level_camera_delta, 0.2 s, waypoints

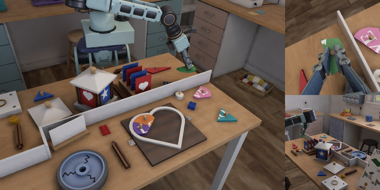R 245 571 988, 47 87 16, 34 -1 -94, 12. Base. Camera 674, 3 62 79, 100 -4 0

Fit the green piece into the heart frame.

R494481491500519500488 B500500500
